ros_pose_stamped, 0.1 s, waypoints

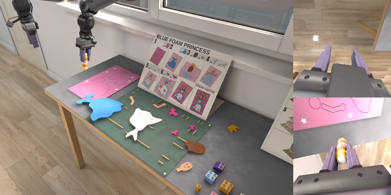R 297 131 810, -17 11 -98, -94 28 20, 26. L 230 409 888, 0 0 -100, -50 -87 0, 55. Base. Camera -641 -605 1391, 75 28 -60, 36 -93 0
right_pose: {position: {x: 0.2970, y: 0.1307, z: 0.8104}, orientation: {x: 0.592, y: -0.799, z: -0.095, w: 0.038}}
right_gripper: {position: 0.0256}
left_pose: {position: {x: 0.2303, y: 0.4094, z: 0.8878}, orientation: {x: -0.966, y: 0.259, z: 0.001, w: 0.001}}
left_gripper: {position: 0.0550}
base: {forward: 0.0000, left: 0.0000, turn_left: 0.000}

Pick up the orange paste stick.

right_pose: {position: {x: 0.2866, y: 0.1160, z: 0.8204}, orientation: {x: 0.602, y: -0.749, z: -0.272, w: 0.058}}
right_gripper: {position: 0.0153}
left_pose: {position: {x: 0.2297, y: 0.4091, z: 0.8878}, orientation: {x: -0.966, y: 0.260, z: -0.002, w: -0.001}}
base: {forward: -0.0004, left: 0.0004, turn_left: 0.000}
